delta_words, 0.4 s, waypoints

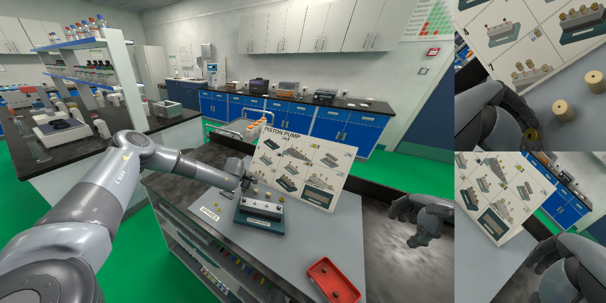R 444 359 223, 0 100 0, 40 0 92, 57, tips 17 10 124, 27 83 125, 6 84 125, -16 84 121. L 92 556 562, 0 100 0, -46 0 -89, 19, tips 16 -28 123, 25 -61 124, 6 -65 124, -14 -43 57. Base. Camera 584, 0 52 85, 100 0 0

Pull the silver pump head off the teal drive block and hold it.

R left 5 down 1 away 3t500500500i500500500m500500500r500500500 L right 1 up 7 tipaway 0 open 10t501505500i501492500m500495500r500502506 B500500500
